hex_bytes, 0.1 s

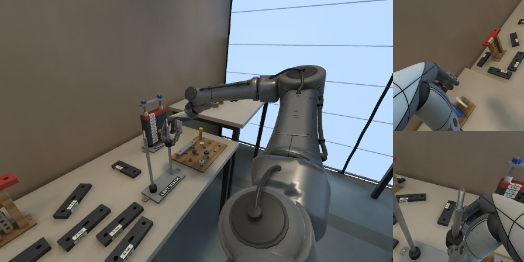R -118 384 631, -23 89 -39, -84 2 54, 24, tips 15 30 134, 26 71 135, 7 69 135, -11 47 61. L -629 153 -189, 0 100 0, 54 0 -84, 104, tips 9 10 133, 25 -112 135, 6 -113 135, -11 -113 131. Base. Head -58 28. Camera 582, 0 47 88, 100 0 0

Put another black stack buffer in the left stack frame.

7838058EE800800800E82800800800800800800800800800800800800800800800800800800000800800800800800800800800800800800800800800800800800
